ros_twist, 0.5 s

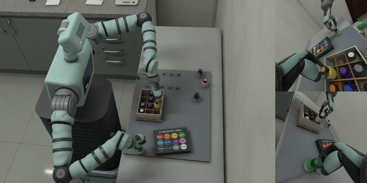R 398 -274 75, 0 0 -100, 71 71 0, 19, tips 13 17 105, 13 61 106, 6 36 62. L 460 -17 111, 0 -1 -100, -50 87 -1, 8, tips 13 -25 104, 13 -55 105, 5 -37 53. Base. Camera 623 -1014 1482, -16 60 -78, 99 15 -9

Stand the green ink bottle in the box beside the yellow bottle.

right_twist: {linear: {x: -0.001, y: 0.001, z: -0.021}, angular: {x: 0.00, y: 0.00, z: 0.00}}
right_gripper: {position: 0.019}
right_thumb: {thumb_x: 0.000, thumb_y: 0.000, thumb_z: 0.000}
right_index: {index_x: 0.000, index_y: 0.000, index_z: 0.000}
right_middle: {middle_x: 0.000, middle_y: 0.000, middle_z: 0.000}
left_twist: {linear: {x: 0.000, y: 0.000, z: -0.074}, angular: {x: 0.00, y: 0.00, z: 0.00}}
left_gripper: {position: 0.000}
left_thumb: {thumb_x: 0.000, thumb_y: 0.000, thumb_z: 0.000}
left_index: {index_x: 0.000, index_y: 0.000, index_z: 0.000}
left_middle: {middle_x: 0.000, middle_y: -0.003, middle_z: -0.003}
cmd_vel: {linear: {x: 0.000, y: 0.000}, angular: {z: 0.000}}
